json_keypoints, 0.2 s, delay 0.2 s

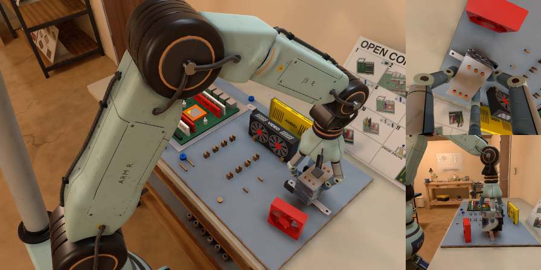R 454 -127 101, 1 0 -100, 0 100 0, 48, tips 0 -40 147, 22 18 144, -21 18 144. Base. Camera -29 -344 726, 42 56 -71, 78 -63 -4
{"arm": {"points": [452.9, -126.5, 221.1, 453.9, -160.5, 101.2, 454.0, -92.7, 101.1], "thumb": [0.0, -39.8, 146.9], "index": [21.7, 17.9, 144.2], "middle": [-21.1, 18.1, 144.3]}, "base": [0.0, 0.0, 0.000]}

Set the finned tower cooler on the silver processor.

{"arm": {"points": [453.2, -126.8, 252.7, 454.2, -153.3, 132.6, 454.2, -100.2, 132.7], "thumb": [0.0, -14.4, 138.8], "index": [19.0, -1.9, 139.3], "middle": [-18.2, -1.7, 139.4]}, "base": [0.0, -0.1, 0.000]}
